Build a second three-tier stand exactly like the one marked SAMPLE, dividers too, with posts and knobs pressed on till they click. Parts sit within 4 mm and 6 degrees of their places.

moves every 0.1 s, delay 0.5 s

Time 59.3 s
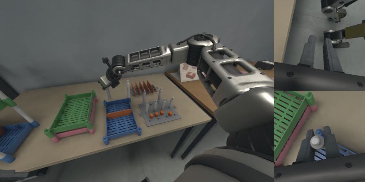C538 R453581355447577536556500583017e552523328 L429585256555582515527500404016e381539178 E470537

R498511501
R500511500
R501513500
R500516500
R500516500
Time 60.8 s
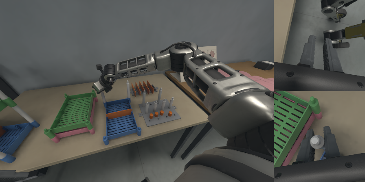C538 R443591359447576537556500583017e540529329 L429585256555582515527500404016e381539178 E470537

R501501499
R501503499499500499511
hold
hold
hold
R501500499500500500500
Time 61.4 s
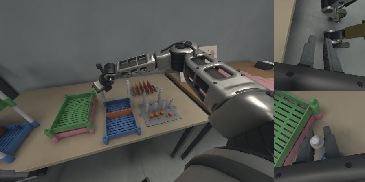C538 R443590358447576537556500583017e541529329 L430585256555582515527500404016e381539177 E470537

R506493496
R512486492
R518480489e520484498
R523480488500498500500
R534487490500493500500
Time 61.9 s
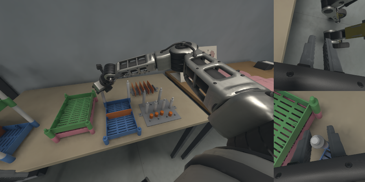C538 R443591358447577536556500583028e541529329 L430585256555582515527500404016e381539178 E470537

R544495494500488500506
R548501497500485500500
R548504498499484499500
R549505499499484499500
R550504500500484500500
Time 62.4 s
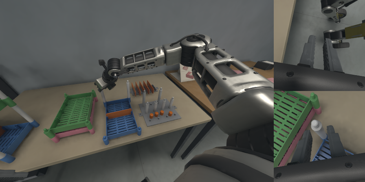C538 R450582354446576536555500583028e550523328 L430585256555582515527500404016e381539178 E470537

R550503501500484500500
R549502502500484500500
R549500504500485500500
R548500505500485500500
R543501505500487499500
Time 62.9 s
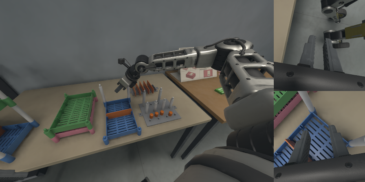C538 R476582352439577521532500595034e578527323 L430585256555582516527500404016e381539177 E470537

R535502505500489499500
R524504504500492500500
R514507502500494500500
hold
R501502501
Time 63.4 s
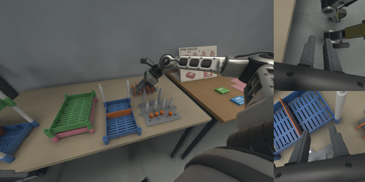C538 R503583354435576503504500600034e597534311 L429585256555582516527500404016e381539177 E470537

Re499497500
R500500500
hold
R499502500
R495510499
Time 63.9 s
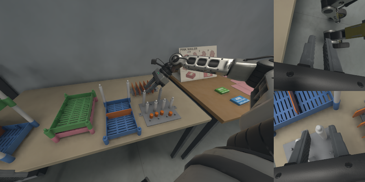C538 R514585355436576494490500600034e600536308 L430585256555582515527500404016e381539177 E470537

R490520499
R487527498
R487528498
R489524499
R492518500
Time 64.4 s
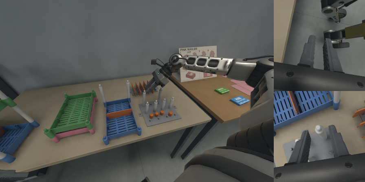C538 R514585356436576494490500600034e600535308 L430585256555582515527500404016e381539178 E470537

R496510500
hold
hold
R500500500500500500466
hold
